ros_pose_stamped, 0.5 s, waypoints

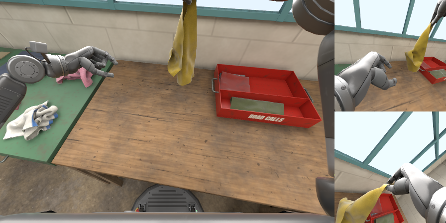R 595 -63 1236, 41 -40 -82, 67 -47 57, 0, tips 14 38 125, 17 53 126, 6 43 71, -10 41 63, -21 39 57. L 501 200 1054, 7 -79 -62, -96 11 -26, 22, tips 15 -21 124, 15 -73 125, 7 -43 74, -10 -41 66, -21 -39 59. Base. Head 0 52. Camera 88 3 1369, 58 0 -82, 0 -100 0
right_pose: {position: {x: 0.5946, y: -0.0626, z: 1.2356}, orientation: {x: 0.853, y: 0.428, z: 0.097, w: 0.284}}
right_gripper: {position: 0.0000}
right_thumb: {thumb_x: 0.0139, thumb_y: 0.0382, thumb_z: 0.1253}
right_index: {index_x: 0.0167, index_y: 0.0527, index_z: 0.1260}
right_middle: {middle_x: 0.0062, middle_y: 0.0434, middle_z: 0.0713}
right_ring: {ring_x: -0.0099, ring_y: 0.0406, ring_z: 0.0631}
right_little: {little_x: -0.0212, little_y: 0.0395, little_z: 0.0572}
left_pose: {position: {x: 0.5010, y: 0.1997, z: 1.0543}, orientation: {x: 0.556, y: -0.706, z: 0.368, w: 0.238}}
left_gripper: {position: 0.0222}
left_thumb: {thumb_x: 0.0146, thumb_y: -0.0210, thumb_z: 0.1241}
left_index: {index_x: 0.0150, index_y: -0.0729, index_z: 0.1253}
left_middle: {middle_x: 0.0066, middle_y: -0.0434, middle_z: 0.0741}
left_ring: {ring_x: -0.0102, ring_y: -0.0406, ring_z: 0.0659}
left_little: {little_x: -0.0213, little_y: -0.0392, little_z: 0.0594}
base: {forward: 0.0000, left: 0.0000, turn_left: 0.000}
head: {pan: 0.001, tilt: 0.908}

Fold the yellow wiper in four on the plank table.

right_pose: {position: {x: 0.5964, y: -0.0638, z: 1.2354}, orientation: {x: 0.857, y: 0.416, z: 0.097, w: 0.288}}
right_gripper: {position: 0.0006}
right_thumb: {thumb_x: 0.0153, thumb_y: 0.0458, thumb_z: 0.1233}
right_index: {index_x: 0.0173, index_y: 0.0480, index_z: 0.1251}
right_middle: {middle_x: 0.0062, middle_y: 0.0434, middle_z: 0.0708}
right_ring: {ring_x: -0.0099, ring_y: 0.0406, ring_z: 0.0641}
right_little: {little_x: -0.0215, little_y: 0.0399, little_z: 0.0571}
left_pose: {position: {x: 0.5010, y: 0.1997, z: 1.0541}, orientation: {x: 0.556, y: -0.706, z: 0.368, w: 0.238}}
left_gripper: {position: 0.0221}
left_thumb: {thumb_x: 0.0147, thumb_y: -0.0208, thumb_z: 0.1241}
left_index: {index_x: 0.0149, index_y: -0.0725, index_z: 0.1252}
left_middle: {middle_x: 0.0058, middle_y: -0.0430, middle_z: 0.0736}
left_ring: {ring_x: -0.0102, ring_y: -0.0406, ring_z: 0.0660}
left_little: {little_x: -0.0209, little_y: -0.0393, little_z: 0.0595}
base: {forward: -0.0001, left: 0.0001, turn_left: 0.000}
